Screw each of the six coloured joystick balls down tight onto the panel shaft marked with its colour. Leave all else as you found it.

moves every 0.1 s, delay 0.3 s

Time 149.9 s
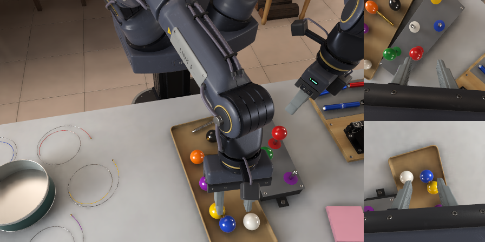C553 R523644304504596472401501488044e484570387 L560628356479598505569511572045e590570430

R498502500505482502500
R498503500504482502500
R498502501504482501500
R498502501504482501500
R498502501504483501500
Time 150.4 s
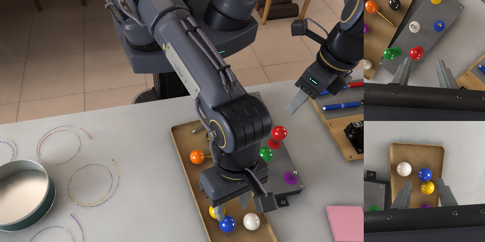C553 R522645303506598484412498453044e482576382 L561628356479598505569511572045e590570430

R499502501503484500500
R499501501502487500500
R499500501502492500500
hold
R499500501500499500500
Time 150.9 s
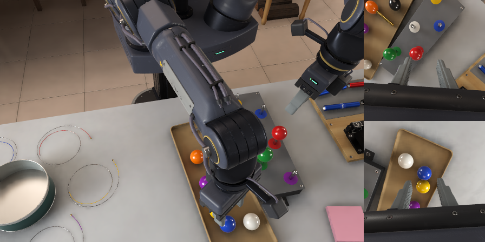C553 R521647303509599493431501428044e482583378 L561628356479598505569511572045e590570430

hold
hold
R501506502499500501500
R502513501499500503500
R502522501499500504500
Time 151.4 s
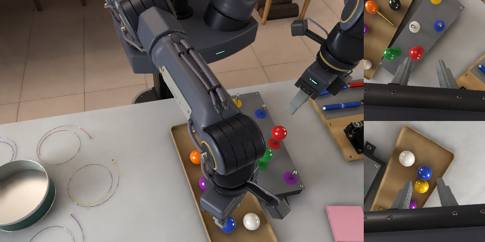C553 R521647303509599495437502423044e482585377 L560628356479598505569511572045e590570430

R502528500499500503500
R501528500
R501523499
R500515500
R500507501
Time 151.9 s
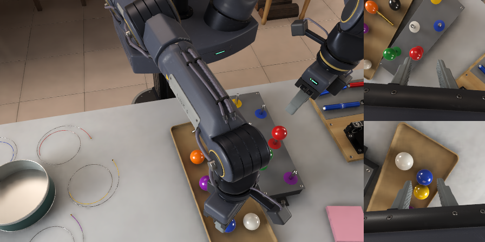C553 R522656303505600494437498422044e484588377 L561628356479598505569511572045e590570430

hold
R500501502
R500500501499500500460
R500499501499500500460
R499498501500500500460
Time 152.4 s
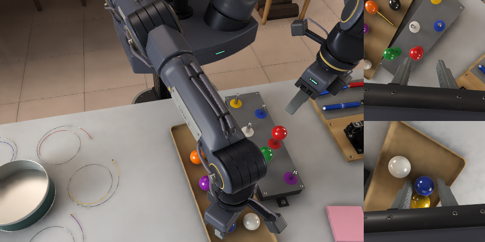C553 R522663302505600494437498423044e485592376 L560628356479598505569511572045e590570430

R499499502500500500464
R499499502
R500495502 L499499501501497501500
R500489501 L499498501502494501500
R499477502 L498497500503489501500
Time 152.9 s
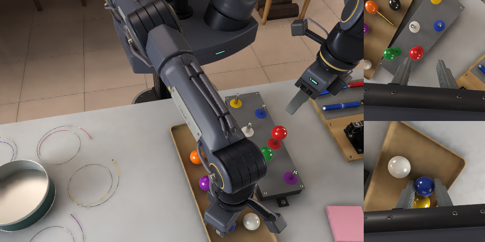C553 R522663302505600493437497423034e485591376 L561628356479598505569511572045e590570430

R499467504500499499500 L497496500504484502500
R501465507500497496500 L497495500505482503500
R504470511500495493500 L498494500505481503500
R507479516499493489500 L497495500506481502500
R509487520498491486500 L497495500506481502500
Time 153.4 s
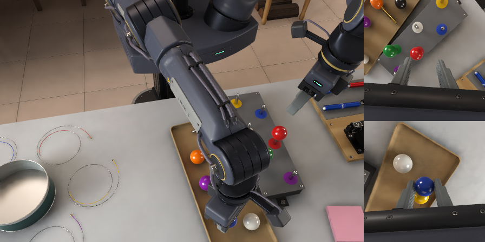C553 R522655303505600493437498422034e484587377 L560627356477597506557509582045e590570429

R510491522498490484500 L497495499506481503500
R510492522498490484500 L498495499506481503500
R511491522497490483500 L498495500507481502500
R511491522496490483500 L497495500508481502500
R510491522496491484500 L497495500508482502500
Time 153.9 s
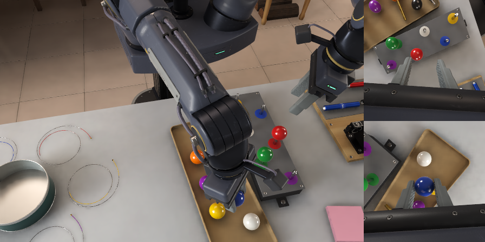C553 R526646309522597492447506416034e472572381 L559625355471595507530502595045e589570429

R510491522496491484500 L498496500507482502500
R510491522495491484500 L498495500507482502500
R510491522494491484500 L498494500508482502500
R510491522494492483500 L497495500509482503500
R510490521494492484500 L498496500509482502500
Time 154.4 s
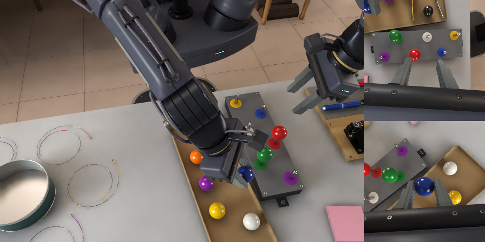C553 R531642320551586493465513407034e456565385 L557623354464593509496489599045e587570428

R510490521493492484500 L498496499509482502500
R510490522492493484500 L497495499509482502500
R509491522492494483500 L498495500509483502500
R509490523492494483500 L498494501509482502500
R508489522492494484500 L497494500509483502500
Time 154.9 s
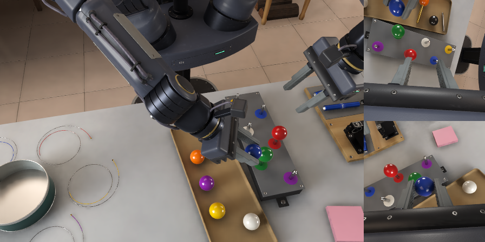C553 R537637332576565494485508402034e441568386 L556620354457590510462472588045e586571426

R509489522492494483500 L498495500510483502500
R509489522491495483500 L498495500511483502500
R508489522491496483500 L498495500511483502500
R508489522491496484500 L497495500511483502500
R507490520492497485500 L498495500511483501500
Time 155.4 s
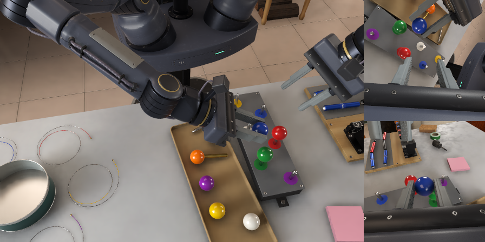C553 R542632343592539495496496400034e425582383 L555618353451587511439457566045e585572425

R505492515493498488500 L498495500511484501500
R503494511495499492500 L497496500511484502500
R502497506 L495500501510486502500
L493505502508488501500
L491509503505493500500
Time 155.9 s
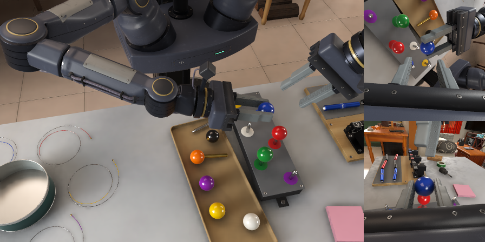C553 R546627353599513496499482402034e415607380 L554615352446583512424445535045e584574424

L492510503503497500500
L495507502501499501500
hold
L500499502
hold
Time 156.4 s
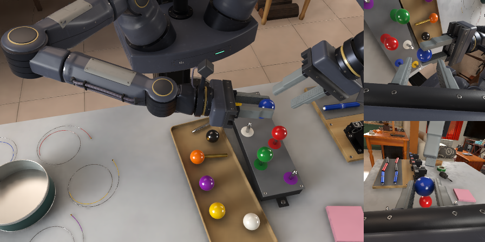C553 R546626354599510496498480402034e414610380 L550618352443581513420441514045e584574424

hold
hold
hold
R501499501 L501499502
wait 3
L498502502501498499500
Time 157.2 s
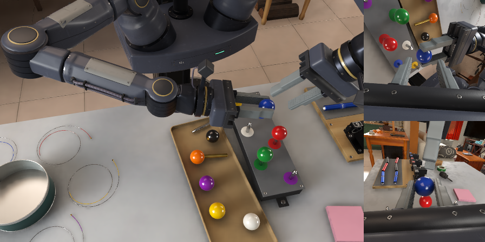C553 R546626354599510496498480402034e414610380 L550619353442580513421440513045e585574424

L496506502501496499500
L492511503502496499500
L490515504502496499500
L488516504
L489515504
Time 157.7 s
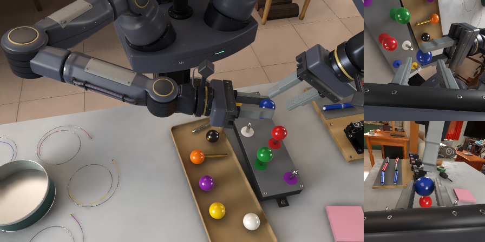C553 R546626354599510496498480402034e414610380 L549620353442581512420441511045e585573425

L492510503
L495507502
hold
hold
hold
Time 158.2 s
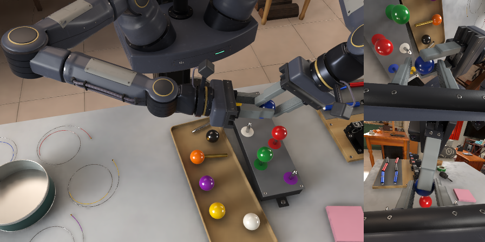C553 R546626354599510496498480402034e414610380 L543628354443581512419442507045e585572425

L500499501500500500460
L500499501500500500460
L500500502500500500460
L500500502500500500462
hold
R500499501500500499500
R500499501500500499511
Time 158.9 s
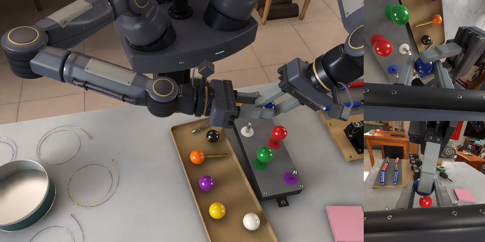C553 R546626354599510496498480402034e414610380 L543629354443581512419442507034e585572425

hold
hold
hold
hold
hold
